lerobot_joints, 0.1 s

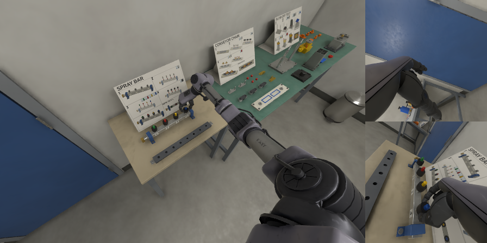R joints 30 40 60 67 -81 -67, 534 -522 941, 0 0 -100, 68 74 0, 14, tips 15 25 124, 22 63 125, 5 45 63, -12 43 56, -28 40 51. L joints -10 24 110 154 41 -161, 503 376 929, 42 55 -72, -89 9 -45, 96, tips 15 12 123, 26 -105 124, 5 -106 125, -16 -106 122, -40 -102 103. Torso joints 554. Base. Head -53 56. Camera 203 -57 1655, 34 -44 -83, -80 -60 0
{"right_j1.pos": 30.5, "right_j2.pos": 39.7, "right_j3.pos": 59.8, "right_j4.pos": 67.4, "right_j5.pos": -81.1, "right_j6.pos": -67.1, "right_grip.pos": 14, "right_thumb_x.pos": 15.3, "right_thumb_y.pos": 25.3, "right_thumb_z.pos": 124.1, "right_index_x.pos": 21.9, "right_index_y.pos": 63.2, "right_index_z.pos": 124.9, "right_middle_x.pos": 5.0, "right_middle_y.pos": 44.9, "right_middle_z.pos": 63.2, "right_ring_x.pos": -11.8, "right_ring_y.pos": 42.9, "right_ring_z.pos": 55.6, "right_little_x.pos": -27.7, "right_little_y.pos": 40.1, "right_little_z.pos": 50.9, "left_j1.pos": -9.9, "left_j2.pos": 24.1, "left_j3.pos": 109.9, "left_j4.pos": 154.1, "left_j5.pos": 41.1, "left_j6.pos": -160.8, "left_grip.pos": 100, "left_thumb_x.pos": 15.0, "left_thumb_y.pos": 12.0, "left_thumb_z.pos": 123.1, "left_index_x.pos": 25.9, "left_index_y.pos": -105.4, "left_index_z.pos": 124.4, "left_middle_x.pos": 5.0, "left_middle_y.pos": -106.2, "left_middle_z.pos": 125.3, "left_ring_x.pos": -16.1, "left_ring_y.pos": -106.3, "left_ring_z.pos": 121.7, "left_little_x.pos": -39.7, "left_little_y.pos": -102.0, "left_little_z.pos": 103.2, "t1.pos": 553.7, "forward.pos": 0.0, "left.pos": 0.0, "turn_left.pos": 0.0, "pan.pos": -52.9, "tilt.pos": 56.1}

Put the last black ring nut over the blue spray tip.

{"right_j1.pos": 21.2, "right_j2.pos": 41.5, "right_j3.pos": 71.8, "right_j4.pos": 63.7, "right_j5.pos": -69.9, "right_j6.pos": -45.1, "right_grip.pos": 1, "right_thumb_x.pos": 16.7, "right_thumb_y.pos": 40.5, "right_thumb_z.pos": 120.0, "right_index_x.pos": 21.1, "right_index_y.pos": 52.0, "right_index_z.pos": 121.3, "right_middle_x.pos": 5.0, "right_middle_y.pos": 45.0, "right_middle_z.pos": 63.1, "right_ring_x.pos": -11.7, "right_ring_y.pos": 43.0, "right_ring_z.pos": 55.7, "right_little_x.pos": -27.6, "right_little_y.pos": 40.2, "right_little_z.pos": 50.9, "left_j1.pos": -9.8, "left_j2.pos": 24.0, "left_j3.pos": 110.0, "left_j4.pos": 154.1, "left_j5.pos": 41.1, "left_j6.pos": -160.8, "left_grip.pos": 100, "left_thumb_x.pos": 15.0, "left_thumb_y.pos": 12.0, "left_thumb_z.pos": 123.1, "left_index_x.pos": 25.9, "left_index_y.pos": -105.4, "left_index_z.pos": 124.4, "left_middle_x.pos": 5.0, "left_middle_y.pos": -106.2, "left_middle_z.pos": 125.3, "left_ring_x.pos": -16.1, "left_ring_y.pos": -106.3, "left_ring_z.pos": 121.7, "left_little_x.pos": -39.7, "left_little_y.pos": -102.0, "left_little_z.pos": 103.2, "t1.pos": 553.6, "forward.pos": 0.0, "left.pos": 0.0, "turn_left.pos": 0.0, "pan.pos": -52.9, "tilt.pos": 56.1}
